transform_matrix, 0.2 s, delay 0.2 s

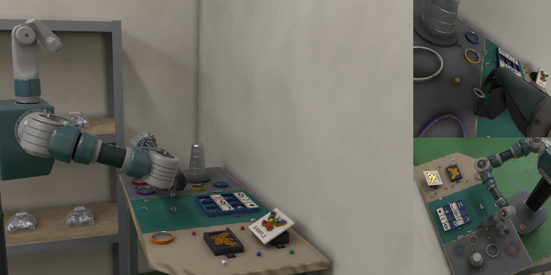R 538 17 13, 0 0 -100, 89 -46 0, 18, tips 17 24 107, 17 70 108, 7 43 74, -10 41 66, -22 39 59. Base. Camera -127 -1411 573, 48 85 -22, 87 -49 1
matrix: 0.461 0.888 0.002 0.538 0.888 -0.461 -0.002 0.017 -0.001 0.002 -1.000 0.013; gripper: 0.018; thumb: 0.017 0.024 0.107; index: 0.017 0.070 0.108; middle: 0.007 0.043 0.074; ring: -0.010 0.041 0.066; little: -0.022 0.039 0.059
base: 0.000 0.000 0.000

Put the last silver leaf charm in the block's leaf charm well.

matrix: 0.462 0.887 0.003 0.543 0.887 -0.462 -0.001 0.013 0.001 0.003 -1.000 -0.003; thumb: 0.017 0.023 0.106; middle: 0.007 0.044 0.074; little: -0.021 0.039 0.059
